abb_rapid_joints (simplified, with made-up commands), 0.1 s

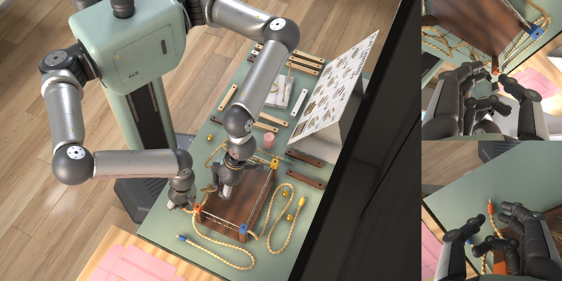R joints 101 22 -120 105 -65 12 73, 444 -111 62, -17 -3 -99, -13 99 0, 22, tips 0 -21 145, 23 24 147, 0 19 147, -23 -21 97. L joints 107 15 -104 85 -70 28 -46, 541 -10 216, -13 -23 -96, 87 -49 0, 23, tips 0 21 145, 23 -24 147, 0 -19 147, -23 22 98. Torso joints 719. Base. Camera 1058 -305 1442, -46 25 -85, 55 83 -6
T_ROB_R: MoveAbsJ [100.6,21.8,-120.2,105.0,-65.3,12.1,73.3], v10, fine, tool0;
T_ROB_R: g_MoveTo 22.1;
T_ROB_R: Set_thumb [0.0,-20.9,145.1];
T_ROB_R: Set_index [23.0,24.5,146.7];
T_ROB_R: Set_middle [0.0,18.9,146.6];
T_ROB_R: Set_ring [-23.0,-21.5,97.2];
T_ROB_L: MoveAbsJ [106.7,14.8,-104.2,84.7,-70.5,28.2,-46.2], v10, fine, tool0;
T_ROB_L: g_MoveTo 23.2;
T_ROB_L: Set_thumb [0.0,21.5,144.6];
T_ROB_L: Set_index [23.0,-23.9,147.1];
T_ROB_L: Set_middle [0.0,-19.5,146.8];
T_ROB_L: Set_ring [-23.0,21.6,97.5];
Set_torso [719.1];
Set_base [0.0,0.0,0.0];

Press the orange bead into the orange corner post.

T_ROB_R: MoveAbsJ [98.1,21.3,-121.3,103.6,-64.0,10.0,71.7], v100, fine, tool0;
T_ROB_R: g_MoveTo 22.4;
T_ROB_R: Set_thumb [0.0,-21.6,145.1];
T_ROB_R: Set_index [23.0,24.6,146.7];
T_ROB_R: Set_middle [0.0,19.1,146.4];
T_ROB_R: Set_ring [-23.0,-21.5,97.6];
T_ROB_L: MoveAbsJ [106.7,14.8,-104.2,84.6,-70.5,28.3,-46.2], v10, fine, tool0;
T_ROB_L: g_MoveTo 23.5;
T_ROB_L: Set_thumb [0.0,21.8,144.8];
T_ROB_L: Set_index [23.0,-24.0,147.1];
T_ROB_L: Set_middle [0.0,-19.8,146.9];
T_ROB_L: Set_ring [-23.0,21.6,98.3];
Set_base [0.1,0.1,0.0];
